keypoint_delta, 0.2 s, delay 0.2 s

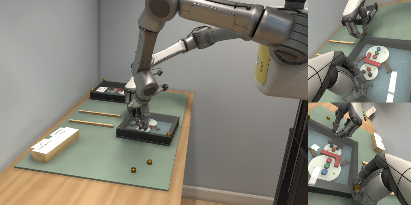R -60 565 1443, 1 100 1, -56 1 -83, 10, tips 16 36 134, 26 61 135, 7 62 135, -11 46 60. L -7 566 1235, 25 97 1, 60 -15 -79, 4, tips 17 -40 135, 26 -61 135, 7 -60 135, -11 -43 71. Base. Camera 635, 2 35 94, 100 -6 0

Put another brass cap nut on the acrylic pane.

R501496500495501490502501508t497520493i498491497m499491496r500500500 L500506500507497493496500508t500500500i500499500m501481507r500500500 B500500500
